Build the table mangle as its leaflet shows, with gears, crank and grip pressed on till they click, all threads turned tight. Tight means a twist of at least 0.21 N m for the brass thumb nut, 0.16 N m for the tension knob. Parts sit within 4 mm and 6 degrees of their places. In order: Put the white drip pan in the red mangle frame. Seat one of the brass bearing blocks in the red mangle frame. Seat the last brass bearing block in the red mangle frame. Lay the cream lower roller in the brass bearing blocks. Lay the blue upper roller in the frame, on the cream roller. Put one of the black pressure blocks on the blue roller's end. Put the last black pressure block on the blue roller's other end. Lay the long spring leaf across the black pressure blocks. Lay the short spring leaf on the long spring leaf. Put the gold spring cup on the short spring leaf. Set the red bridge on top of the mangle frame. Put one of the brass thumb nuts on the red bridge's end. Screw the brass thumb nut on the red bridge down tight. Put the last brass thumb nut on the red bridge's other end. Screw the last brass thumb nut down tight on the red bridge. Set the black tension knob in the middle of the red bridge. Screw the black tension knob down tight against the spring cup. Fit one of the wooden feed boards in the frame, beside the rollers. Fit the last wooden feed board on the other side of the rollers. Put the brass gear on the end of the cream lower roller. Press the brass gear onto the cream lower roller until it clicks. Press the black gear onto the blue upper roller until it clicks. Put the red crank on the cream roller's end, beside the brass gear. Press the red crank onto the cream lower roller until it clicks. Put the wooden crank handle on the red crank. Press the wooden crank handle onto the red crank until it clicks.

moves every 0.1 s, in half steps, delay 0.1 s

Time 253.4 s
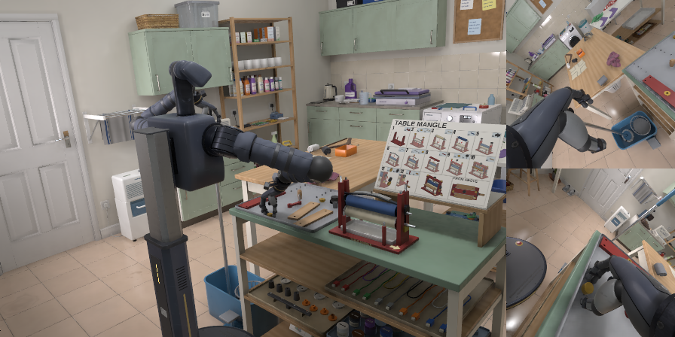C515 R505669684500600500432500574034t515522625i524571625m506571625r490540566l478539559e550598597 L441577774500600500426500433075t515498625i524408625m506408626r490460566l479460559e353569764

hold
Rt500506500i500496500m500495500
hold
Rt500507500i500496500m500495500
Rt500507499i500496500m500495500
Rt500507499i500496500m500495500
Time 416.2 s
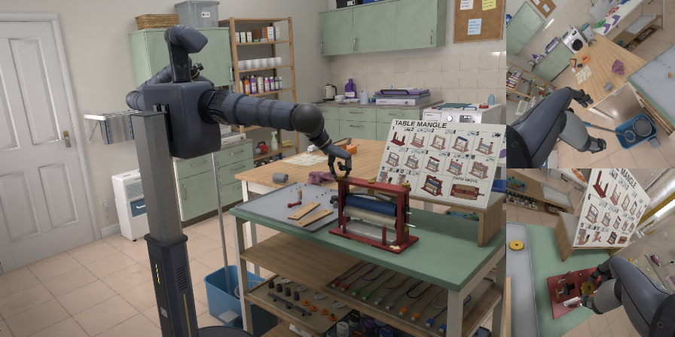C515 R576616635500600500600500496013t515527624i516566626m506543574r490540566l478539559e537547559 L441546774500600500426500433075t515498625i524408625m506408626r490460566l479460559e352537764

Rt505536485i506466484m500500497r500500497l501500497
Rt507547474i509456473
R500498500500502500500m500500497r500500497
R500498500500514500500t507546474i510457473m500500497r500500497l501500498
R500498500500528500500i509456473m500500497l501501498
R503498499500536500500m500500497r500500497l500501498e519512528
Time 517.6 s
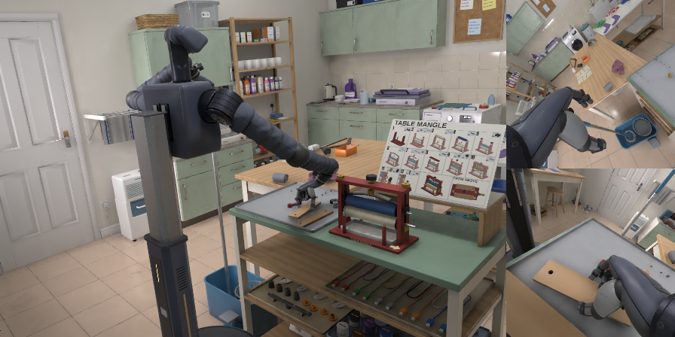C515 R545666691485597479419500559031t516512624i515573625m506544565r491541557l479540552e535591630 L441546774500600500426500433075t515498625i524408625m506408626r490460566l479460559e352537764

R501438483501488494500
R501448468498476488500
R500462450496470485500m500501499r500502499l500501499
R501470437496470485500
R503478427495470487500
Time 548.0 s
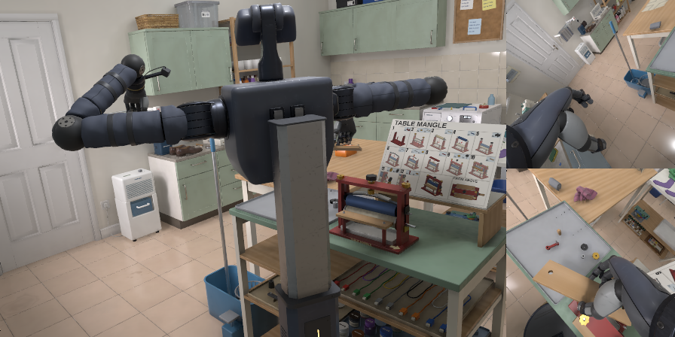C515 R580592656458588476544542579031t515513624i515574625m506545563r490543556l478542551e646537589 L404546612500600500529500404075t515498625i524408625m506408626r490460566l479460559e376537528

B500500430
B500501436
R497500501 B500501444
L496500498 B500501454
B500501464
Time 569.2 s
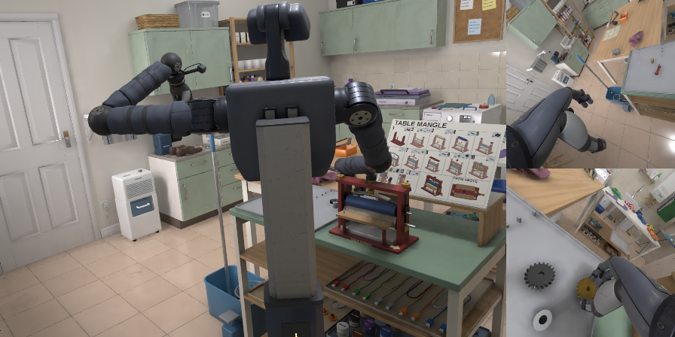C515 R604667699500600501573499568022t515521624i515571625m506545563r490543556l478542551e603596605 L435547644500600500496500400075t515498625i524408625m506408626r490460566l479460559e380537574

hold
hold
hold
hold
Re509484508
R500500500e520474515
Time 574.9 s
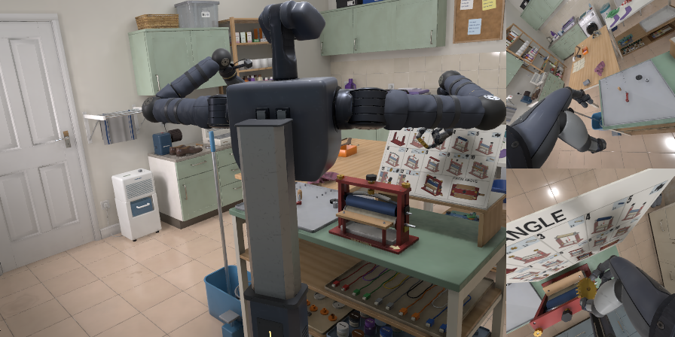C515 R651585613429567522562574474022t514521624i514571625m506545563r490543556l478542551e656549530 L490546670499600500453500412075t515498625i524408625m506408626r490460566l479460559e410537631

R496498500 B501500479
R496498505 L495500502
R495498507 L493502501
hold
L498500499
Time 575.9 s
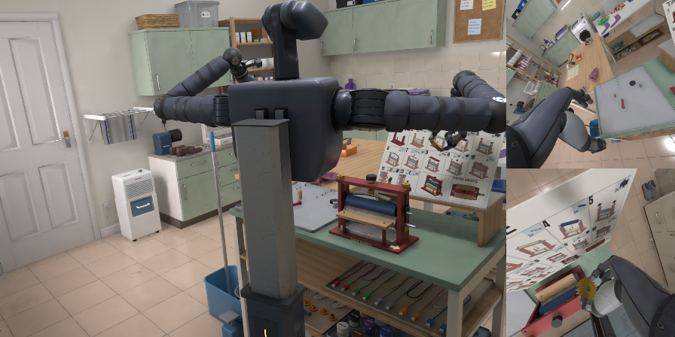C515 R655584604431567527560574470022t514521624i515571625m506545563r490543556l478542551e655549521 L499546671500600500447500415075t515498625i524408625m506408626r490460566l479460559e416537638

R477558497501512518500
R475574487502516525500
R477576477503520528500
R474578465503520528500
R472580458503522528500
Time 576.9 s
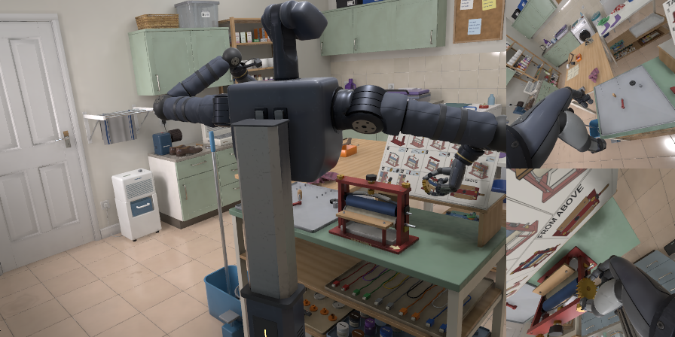C515 R643620589422534553513591461022t514521624i515571625m506545563r490543556l478542551e650557500 L498546671500600500447500415075t515498625i524408625m506408626r490460566l479460559e416537638

R483586438502520527500t503521495
R488584447501520529500
R490582457501518529500e489536504
R487574475501518529500
R483564495501516529500
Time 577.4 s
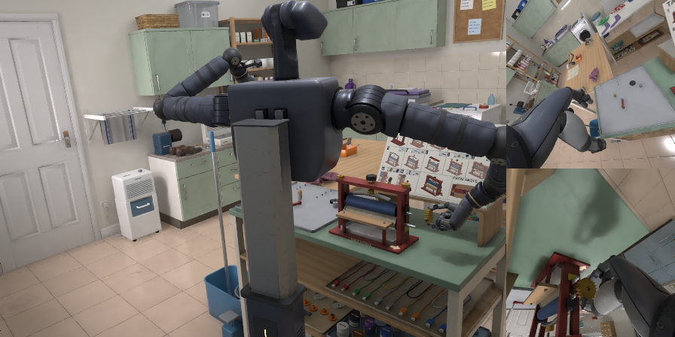C515 R639643574427513567481591462022t515521624i514571625m506545563r490543556l478542551e647564496 L498546671500600500447500415075t515498625i524408625m506408626r490460566l479460559e416537638

R476544516499512522500
R471524531499506513500
R479508524499502506500
hold
hold
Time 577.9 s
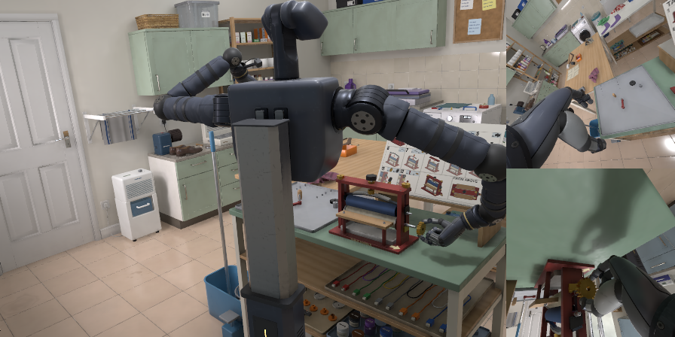C515 R634653578432500574462586465022t516521624i514571625m506545563r490543556l478542551e644575501 L498546671500600500447500415075t515498625i524408625m506408626r490460566l479460559e416537638

hold
hold
hold
R498500504
R498498506502500501500
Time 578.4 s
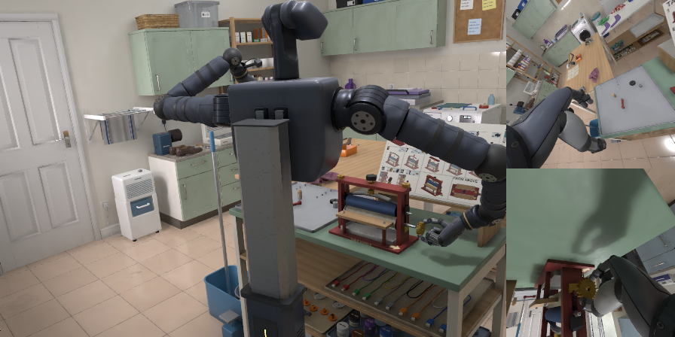C515 R634653577432500574462586465022t516521624i514571625m506545563r490543556l478542551e644575501 L499546671500600500447500415075t515498625i524408625m506408626r490460566l479460559e416537638

R497498507504500502500
R495500507
R492500508
R492498508
R492498508
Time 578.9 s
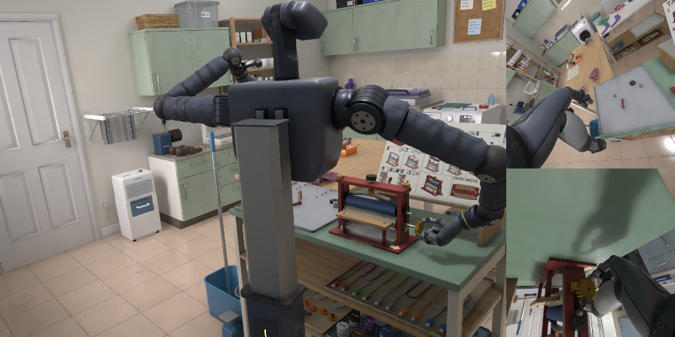C515 R633653579432499574462586466022t516521624i514571625m506545563r490543556l478542551e644576502 L499546671500600500447500415075t515498625i524408625m506408626r490460566l479460559e416537638

R493500506
R493500506t500521495
R495500507
R495498507
hold
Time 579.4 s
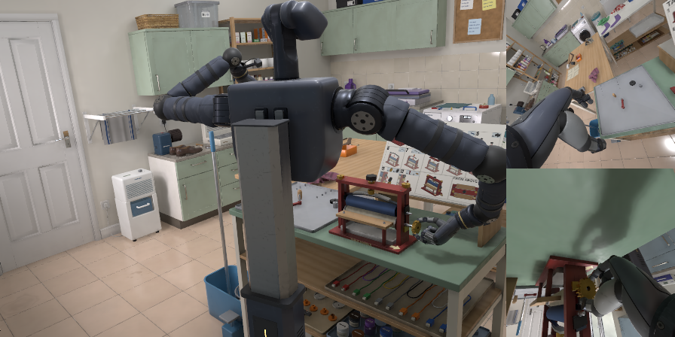C515 R631653581432499574462586466022t515521624i514571625m506545563r490543556l478542551e644576502 L499546671500600500447500415075t515498625i524408625m506408626r490460566l479460559e416537638

hold
hold
R492498509499498502500t503533489i506467488m500500501r500500501l501500501
R484498517498496504500t505547478i508454476
R480498522500496504500t505548477i509453475
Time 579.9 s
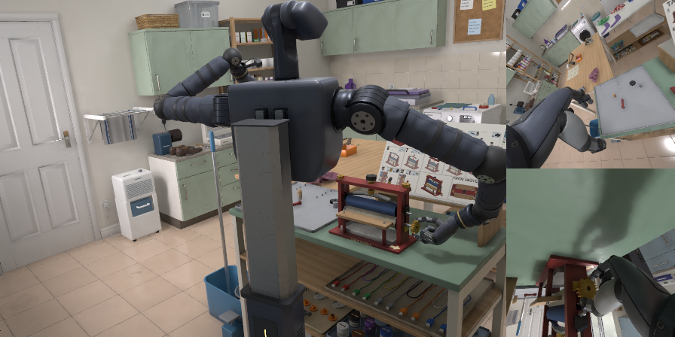C515 R630653582432499573462586466022t515521624i514571625m506545563r490543556l478542551e644576503 L499546671500600500447500415075t515498625i524408625m506408626r490460566l479460559e416537638

R481498520500496504500t505548477i510452475m500500499
R484498517t505546478i509450474r500500499
R486500512t506544479i509449473l500500499
R483500514
R480500517
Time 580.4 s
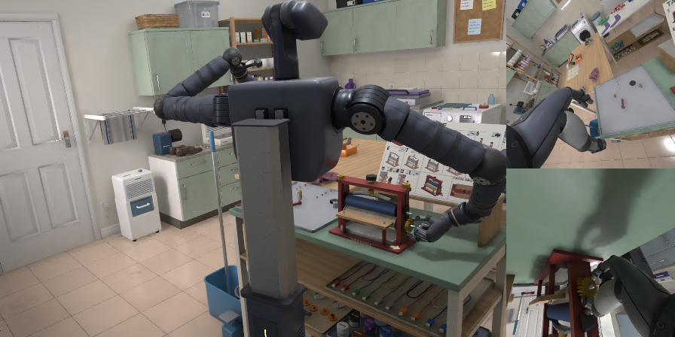C515 R627652586430497572460585464020t514525623i515574625m506545563r490543556l478542551e644578506 L499546671500600500447500415075t515498625i524408625m506408626r490460566l479460559e416537638

R476500520
R473500523
R473498523t507546477i510450476
hold
L491504507
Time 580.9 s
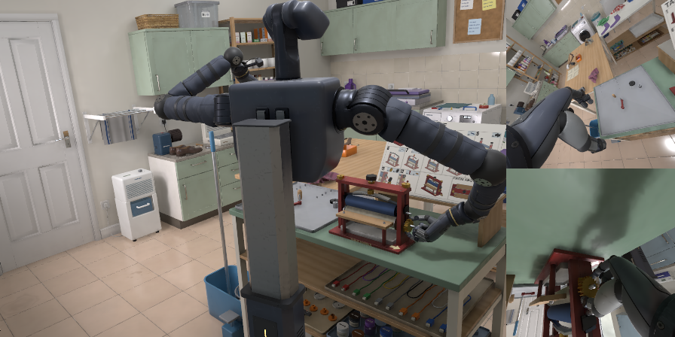C515 R626652587431498572461585464020t514525623i514574623m506545563r490543556l478542551e644579506 L500546670499600500446500416075t515498625i524408625m506408626r490460566l479460559e416537638

hold
hold
hold
R484500511
R494500499t505536486i507461486 L494502508
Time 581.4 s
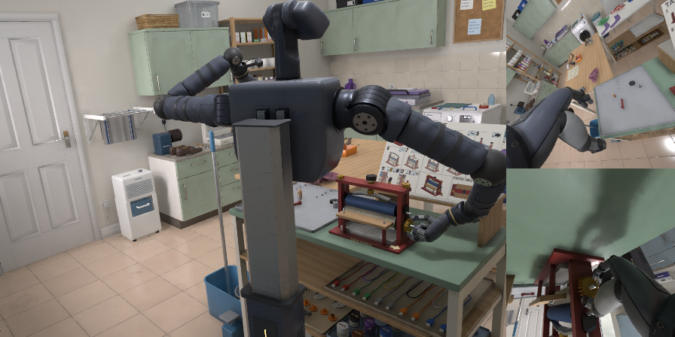C515 R626652587430498572461585464019t514525623i514574623m506545563r490543556l478542551e644578506 L499546670499600500447500415075t515498625i524408625m506408626r490460566l479460559e416537637

R494500498t501513497i502485498 L494502508
Rt500499500i500501500
Rt500499500i500502500 L501500498
Rt500498500i500503500
R498500499t500497500i500503500 L500500500
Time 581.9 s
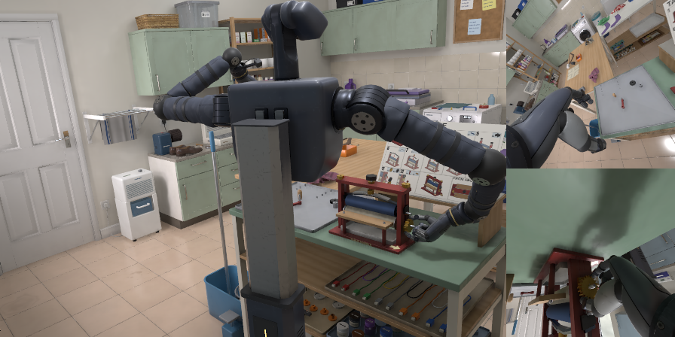C515 R626652587430497571460585464024t515522624i514576624m506545563r490543556l478542551e644579506 L499546671500600500447500415075t515498625i524408625m506408626r490460566l479460559e416537638

Rt500488500i500509501m500499505r500498504l500499504
R500500500i501507501m500499506r500499504l500499503
Rt500493500i501502501m500500506r500498507l501498505
Rt501499500i501498500m500500506l500500503
R500500500t500501500m500499505r500500503l500501503 L498500499
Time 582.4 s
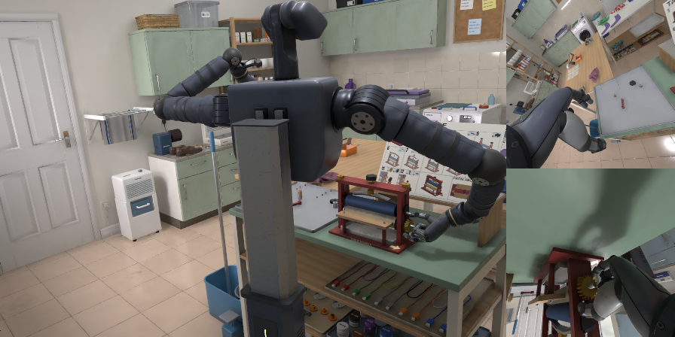C515 R626652587430497571460585464038t515511624i515583625m506544569r490541562l478540555e643579506 L499546671500600500447500415075t515498625i524408625m506408626r490460566l479460559e416537638

Ri500499500m500499504r500500502l500500502
Rr500500502
L500500500
Rr500500502l501500501
R503500499
R508500492
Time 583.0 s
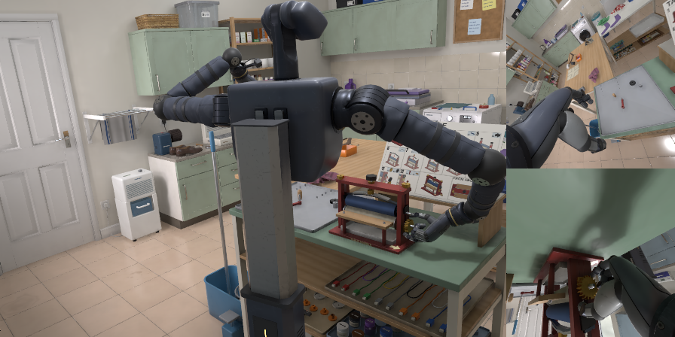C515 R626652587430497571460585464036t515512624i515581625m506543574r490541565l478540558e643579506 L498546671500600500447500415075t515498625i524408625m506408626r490460566l479460559e416537638

R514500487l500499501
R516500483
R515500485e506490501
R508500491498498499500e506492502
R503500497
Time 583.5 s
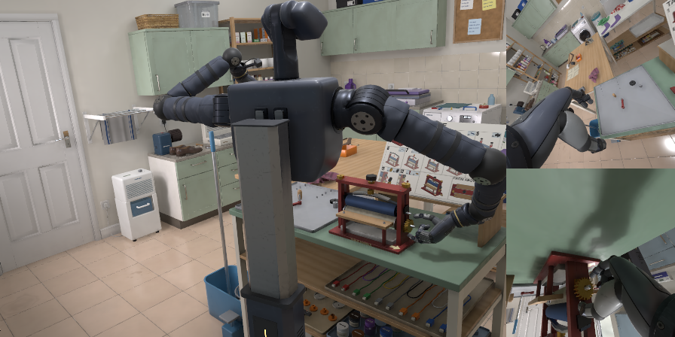C515 R629652584430497571460584464035t515512624i515581625m506543574r490541566l478539559e644578505 L498546671500600500447500415075t515498625i524408625m506408626r490460566l479460559e416537638

hold
Rt500504500i500496500
Rt500512500i500488500
Ri500488500
Rt500511500i500488500
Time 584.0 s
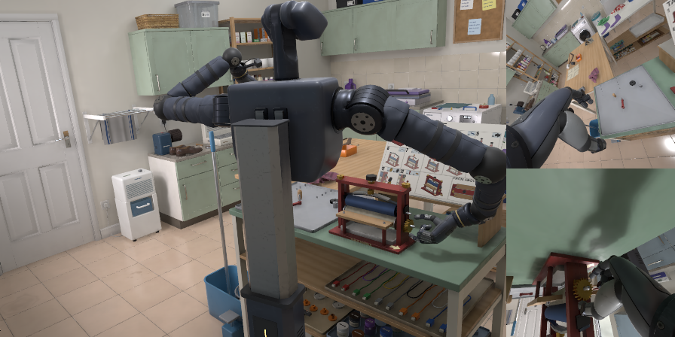C515 R629652583430498571461584463029t515516624i515577625m506543574r490541566l478539559e644577505 L498546671500600500447500415075t515498625i524408625m506408626r490460566l479460559e416537638

Rt500507500i500495500
Rt500502500i500496500
Rt500502500
Ri500496499r500500499
Rt501506499i501492498m500500498r500500498l501500498
Rt500501500i500498500m500501500r500499500l501500500
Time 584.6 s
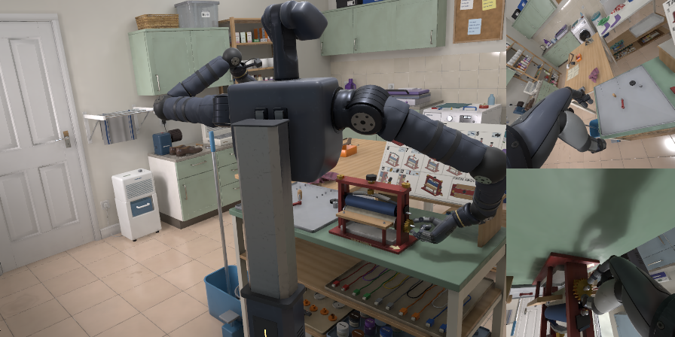C515 R629652583430498571461584463012t515527624i515565625m506543574r490541566l478539559e644577505 L498546671500600500447500415075t515498625i524408625m506408626r490460566l479460559e416537638

Rt501505499i501495499m500500499r500500499l500500499
Rt500498501i499505501m500500502r500500501l500500501
Rm500500501
Ri499505501
Rt500499500
hold
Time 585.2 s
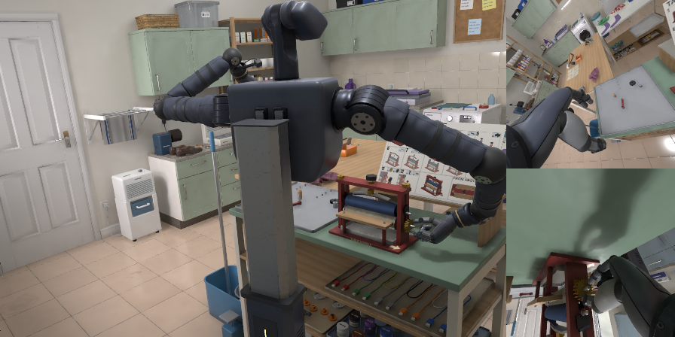C515 R629652583430498571461584463011t515528624i515565625m506544574r490540566l479539559e644577505 L498546671500600500447500415075t515498625i524408625m506408626r490460566l479460559e416537638

R496500505
R491498511503502499500
R487498514
R484498517
R479498524
R476498527
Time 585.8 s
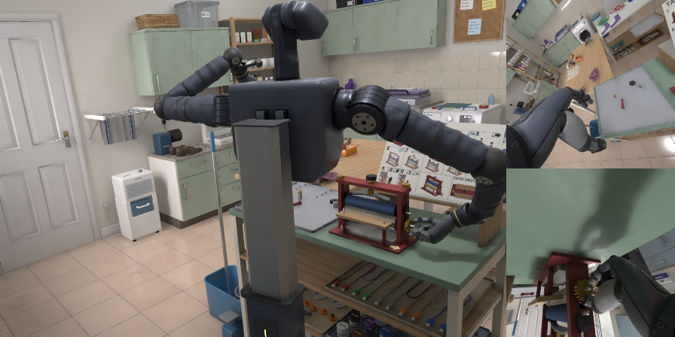C515 R629652584430498572461585464011t515528624i515565625m507544574r490540566l479539559e644578505 L499546671499600500447500416075t515498625i524408625m506408626r490460566l479460559e416537638

hold
R477496527i500502501 L492504508
Rt500505499i500499500 L492504509
Rt501510498i501494499m500500497r500500497l500500498
Rt502515496i502489497l501500497
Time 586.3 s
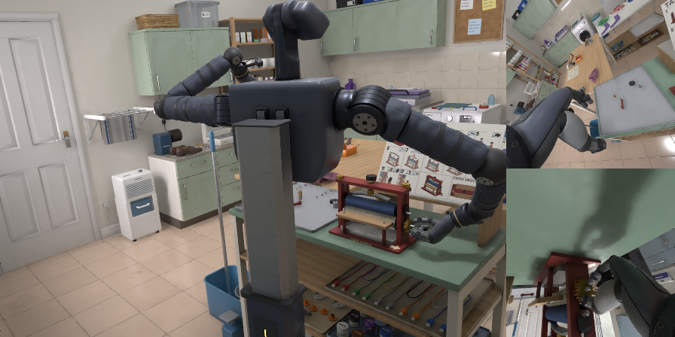C515 R628653584430499572461585464012t515527624i515564625m507544574r490540566l479539559e644578505 L499546670499600501446500416075t515498625i524408625m506408626r490460566l479460559e416537638

Rm500500497r500500497
Rm500500498r500500498
R485496520t501510498i501493499m500500499r500500499
R491494511t501501499i500502500m500500502r500500502l500500502 L495504511
R498496504t501495500i500508501
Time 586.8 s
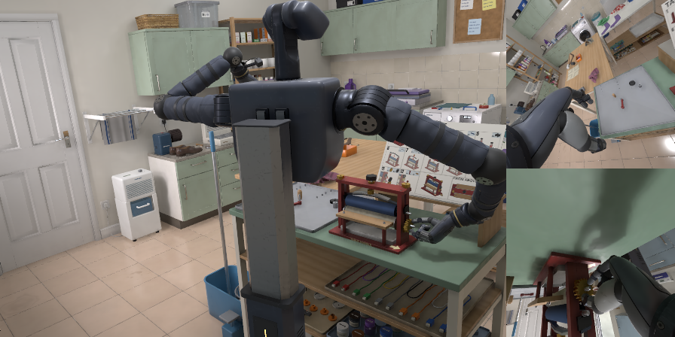C515 R628653584430498571461585464010t514529624i515563625m507544570r490540563l479539556e644578505 L499546670499600500447500415075t515498625i524408625m506408626r490460566l479460559e416537638

R503496497t501493501i500508501r500500502 L496502505
R502498494i499508501m499500502r500500502l500500502
R502502494i500507501 L503500499
Rt500499500i500502500m500500501
R501500498i500499500 L503500499
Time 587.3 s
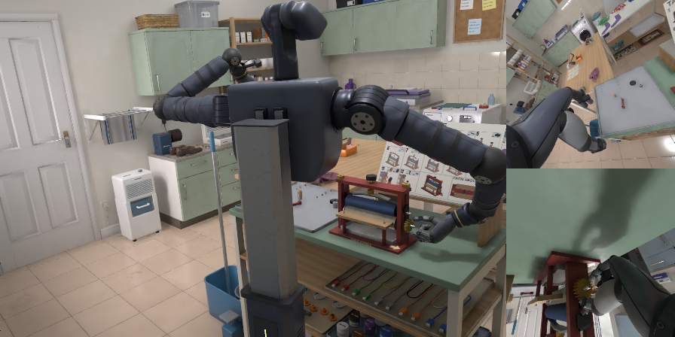C515 R629652584430497571461585465021t515522625i515573626m506544574r490540566l479539560e644577505 L498546671500600500447500415075t515498625i524408625m506408626r490460566l479460559e416537638

hold
Rt500496500i500503500
R499500502t500490500i500509500
L498500499
L498500499
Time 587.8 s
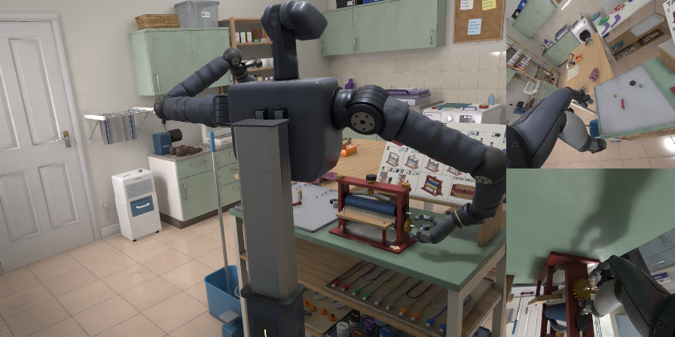C515 R629652583430497571461585465030t515516625i515578626m506544574r490540566l479539560e644577504 L499546671500600500447500415075t515498625i524408625m506408626r490460566l479460559e416537638

hold
hold
R499500502
R495500507
R489500510
R486500513
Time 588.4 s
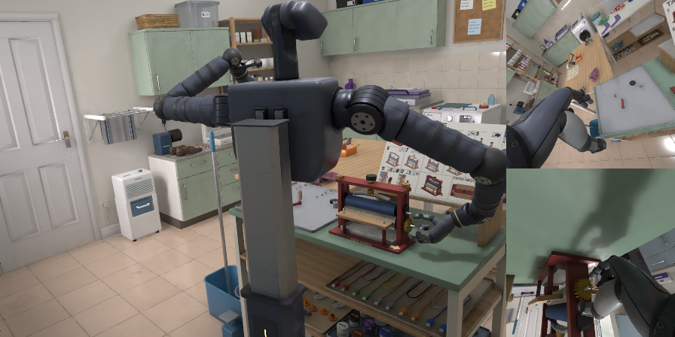C515 R628652584430497572461585465035t515513625i515581626m506544574r490540566l479539560e644578505 L498546671500600500447500415075t515498625i524408625m506408626r490460566l479460559e416537638

R488502512
R492502508
hold
hold
Rt500506500i500496500
Rt500512500i500488500
